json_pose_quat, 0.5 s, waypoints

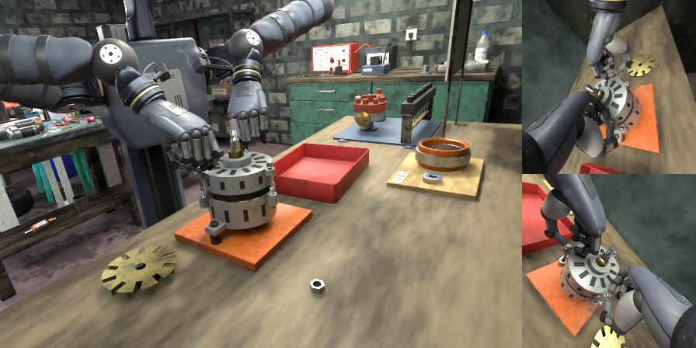R 495 -116 142, 0 0 -100, 82 57 0, 5, tips 17 32 107, 18 62 108, 7 43 74, -10 40 65, -22 39 59. L 462 12 144, 0 1 -100, -75 67 0, 5, tips 17 -33 106, 18 -62 108, 6 -43 74, -10 -41 65, -22 -40 58. Camera 1002 -344 345, -75 55 -37, 62 78 -9
{"right": {"position": [0.495, -0.116, 0.142], "rotation": [0.001, 0.463, 0.886, -0.001], "gripper": 0.005, "thumb": [0.017, 0.032, 0.107], "index": [0.018, 0.062, 0.108], "middle": [0.007, 0.043, 0.074], "ring": [-0.010, 0.040, 0.065], "little": [-0.022, 0.039, 0.059]}, "left": {"position": [0.462, 0.012, 0.144], "rotation": [0.001, -0.408, 0.913, 0.003], "gripper": 0.005, "thumb": [0.017, -0.033, 0.106], "index": [0.018, -0.062, 0.108], "middle": [0.006, -0.043, 0.074], "ring": [-0.010, -0.041, 0.065], "little": [-0.022, -0.040, 0.058]}}

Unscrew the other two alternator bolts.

{"right": {"position": [0.494, -0.115, 0.143], "rotation": [0.000, 0.756, 0.655, -0.001], "index": [0.018, 0.061, 0.108], "little": [-0.021, 0.039, 0.059]}, "left": {"position": [0.464, 0.010, 0.144], "rotation": [-0.001, -0.050, 0.999, 0.001], "thumb": [0.018, -0.033, 0.106], "ring": [-0.010, -0.040, 0.065], "little": [-0.021, -0.040, 0.059]}}
